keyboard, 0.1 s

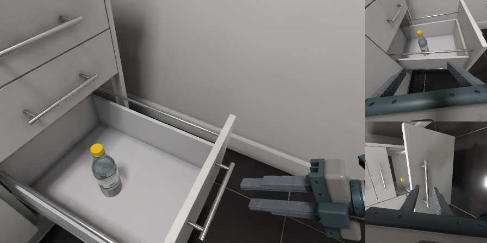R 160 421 204, -73 59 33, 43 78 -45, 42. L -255 393 51, 16 67 73, 95 8 -29, 128. Camera 672, 3 72 69, 100 -4 0

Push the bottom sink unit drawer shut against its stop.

R> a6 f5 i3 q1 l1
